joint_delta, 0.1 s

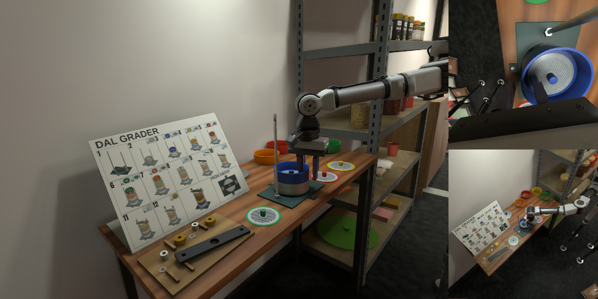R joints -100 90 99 60 -94 -83 118, 461 618 68, -1 0 -100, 98 22 -1, 34. Torso joints 623. Base. Camera 74 1286 407, 73 -62 -30, -67 -74 -9

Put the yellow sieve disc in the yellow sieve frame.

R498507493503498491499500
